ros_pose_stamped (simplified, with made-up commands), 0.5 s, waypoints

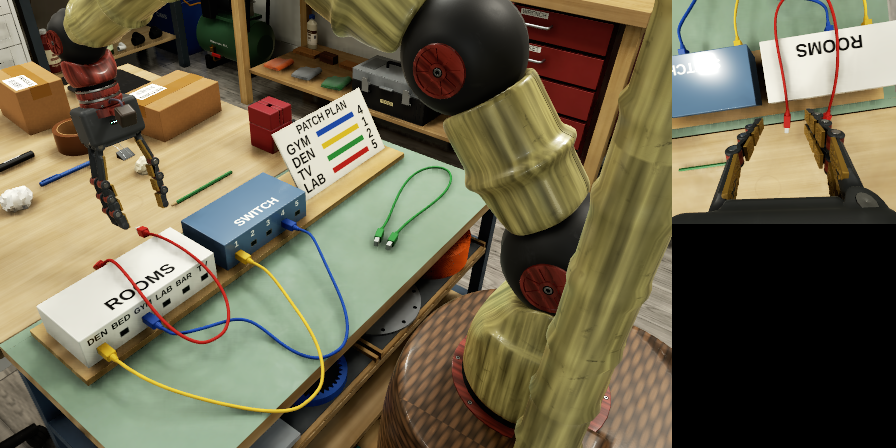R 692 61 108, -25 3 -97, 12 99 0, 67. Base. Camera -49 496 670, 48 -64 -60, -79 -61 0
pose: {position: {x: 0.6917, y: 0.0614, z: 0.1078}, orientation: {x: -0.061, y: -0.990, z: -0.007, w: 0.124}}
gripper: {position: 0.0670}
base: {forward: 0.0000, left: 0.0000, turn_left: 0.000}

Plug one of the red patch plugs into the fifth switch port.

pose: {position: {x: 0.6817, y: 0.0449, z: 0.1041}, orientation: {x: -0.125, y: -0.952, z: -0.271, w: 0.064}}
gripper: {position: 0.0295}
base: {forward: 0.0001, left: 0.0000, turn_left: 0.000}
